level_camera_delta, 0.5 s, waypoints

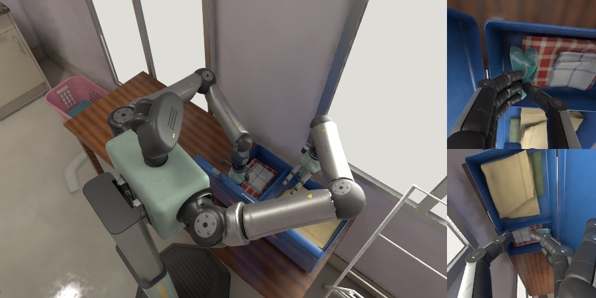R 319 1092 690, -4 100 4, -78 -1 -63, 28, tips 0 -24 145, 23 102 129, 0 22 146, -23 102 129. L 66 1326 778, 1 100 -1, 67 0 74, 0, tips 0 11 145, 23 -6 146, 0 -7 146, -23 -6 145. Base. Camera 1452, 0 80 60, 100 0 0

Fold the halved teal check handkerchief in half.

R500499500499500500501t500500500i500500500m500501500r500500500 L515520515501500500500t500497499i500500500m500504498r500499501 B500499500
